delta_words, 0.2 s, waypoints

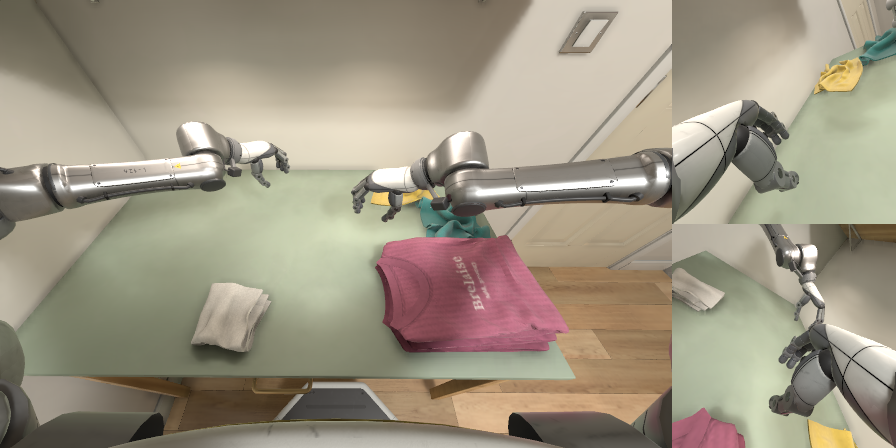R 91 425 408, -16 99 7, -90 -17 40, 53, tips 13 16 134, 25 85 136, 7 86 135, -12 87 132. L -183 442 576, 17 97 20, -63 26 -73, 53, tips 13 -16 134, 25 -86 135, 6 -86 135, -11 -86 132. Base. Head 0 49. Camera 1328, 0 75 66, 100 0 0

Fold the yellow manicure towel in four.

R right 39 away 25 cw 2 tipright 1t500500500i500500500m499500500r500500500 L right 37 down 2 near 3 tipnear 1 cw 1 close 1t500500500i500501500m500500500r500500500 B500500500 E499500
